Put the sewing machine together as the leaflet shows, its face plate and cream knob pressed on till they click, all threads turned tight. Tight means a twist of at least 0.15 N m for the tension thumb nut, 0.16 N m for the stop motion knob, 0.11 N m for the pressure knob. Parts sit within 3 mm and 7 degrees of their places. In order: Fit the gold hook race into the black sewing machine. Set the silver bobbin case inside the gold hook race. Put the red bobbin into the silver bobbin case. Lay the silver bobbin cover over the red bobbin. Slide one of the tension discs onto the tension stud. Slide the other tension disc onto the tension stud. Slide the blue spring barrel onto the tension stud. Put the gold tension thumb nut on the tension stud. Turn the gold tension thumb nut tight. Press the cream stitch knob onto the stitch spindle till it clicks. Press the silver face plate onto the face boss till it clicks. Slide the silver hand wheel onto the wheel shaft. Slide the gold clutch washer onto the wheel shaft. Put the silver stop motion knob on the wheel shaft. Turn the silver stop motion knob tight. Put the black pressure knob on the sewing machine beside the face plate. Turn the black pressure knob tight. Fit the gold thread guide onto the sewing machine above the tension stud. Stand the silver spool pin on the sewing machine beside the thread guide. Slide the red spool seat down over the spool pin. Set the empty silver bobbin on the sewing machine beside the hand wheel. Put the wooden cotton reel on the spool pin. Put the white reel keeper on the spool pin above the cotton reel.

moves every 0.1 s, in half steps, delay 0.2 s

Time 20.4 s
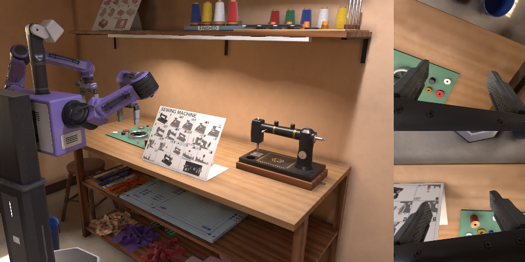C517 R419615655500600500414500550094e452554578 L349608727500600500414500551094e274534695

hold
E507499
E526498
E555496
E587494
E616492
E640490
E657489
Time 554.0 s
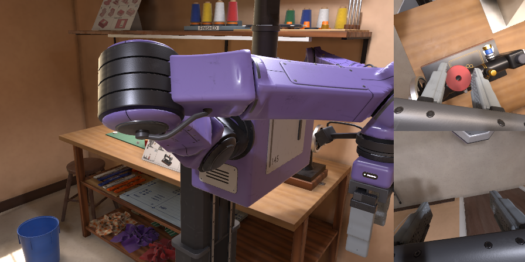C517 R566579357500600500566500575094e484519339 L607577596460591487469500595040e651544524

L524508535
L528514540
L524516532500500500500
L513516519
L506510509
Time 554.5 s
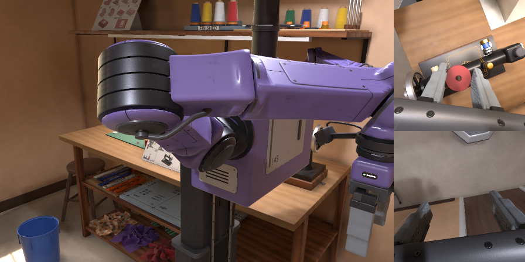C517 R566579357500600500566500575094e484519339 L611579602460591486469500595040e649543528

hold
hold
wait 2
L500502500500500503500
L500506500500498503500
L500510500
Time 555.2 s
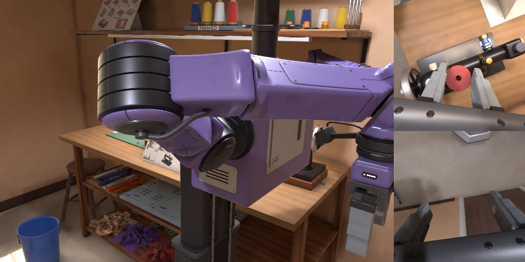C517 R566579357500600500566500575094e484519339 L611580603460591487469500595040e648543529

L500510500
L500510500
L498510499
L500510500
L500510500
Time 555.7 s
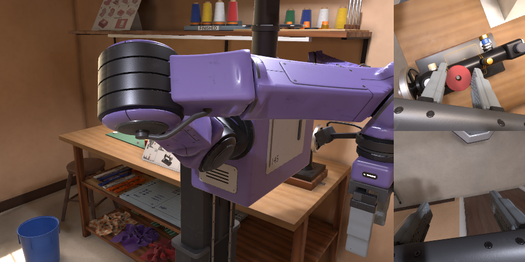C517 R566579357500600500566500575094e484519339 L611582603459590486468500595040e649544529

L500510500
L500512500
L500514500
L500516500
L500516500
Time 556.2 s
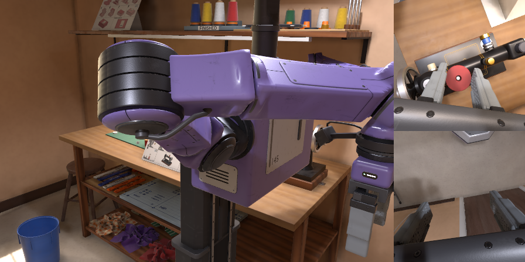C517 R566579357500600500566500575094e484519339 L611584603459590486468500595040e649544528

L498516499
L498516499
L500516500
L500514500
L500514500
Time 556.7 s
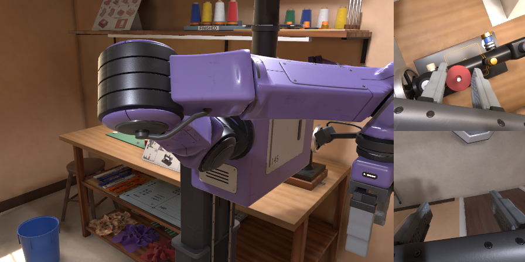C517 R566579357500600500566500575094e484519339 L611587603459590486468500595040e649545528

L500516500
L500516500
L500516500
L498516499
L498516499
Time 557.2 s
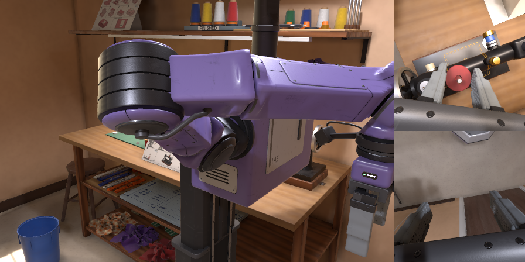C517 R566579357500600500566500575094e484519339 L611590603459590486468500595040e649545528

L500516500
L500514500
L500514500
L498516499
L500516500
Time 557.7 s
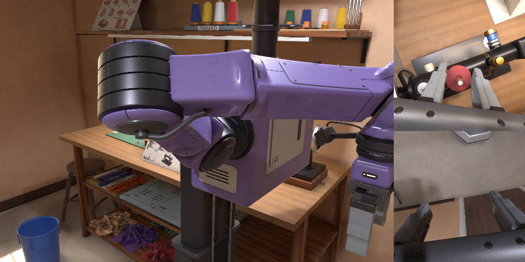C517 R566579357500600500566500575094e484519339 L611594603459590486468500595040e649546528

L500516500
L500516500
L500516500
L500516500
L500514500
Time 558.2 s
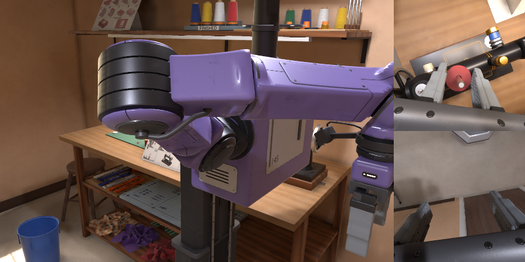C517 R566579357500600500566500575094e484519339 L611597603459590486468500595040e649546528

L498514499e500510503
L498514499
L498514499
L500512500
hold
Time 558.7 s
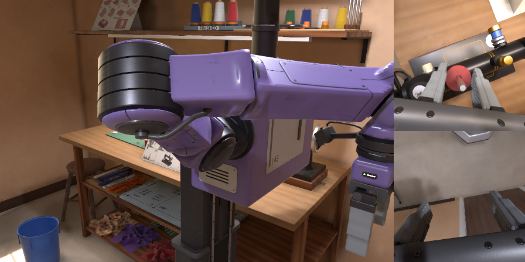C517 R566579357500600500566500575094e484519339 L611600603459590486468500595040e650548528

hold
hold
hold
L500502500500500500514
L500500500
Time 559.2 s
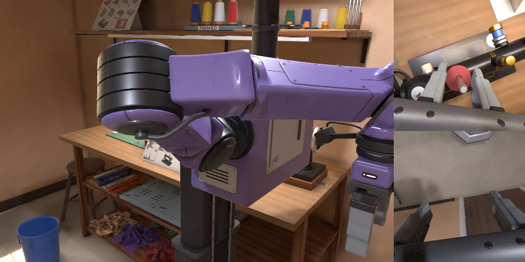C517 R566579357500600500566500575094e484519339 L611600603459590486468500595040e650548528

L506496502
L517490507
L533482512
L549474514499500502495
L564460504492504504500
